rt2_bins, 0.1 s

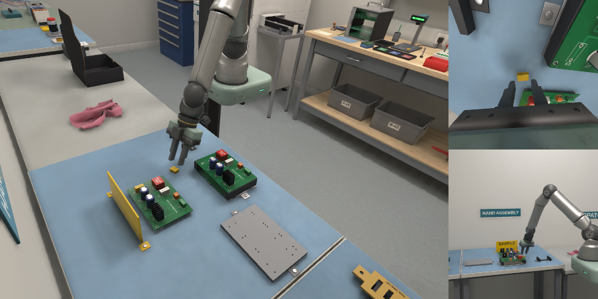R 343 -481 894, 11 -41 -91, 97 25 1, 31. Base. Camera 989 -850 1485, -60 54 -59, 62 78 7

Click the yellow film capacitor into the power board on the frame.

0 128 130 128 114 124 128 167 128 128 128
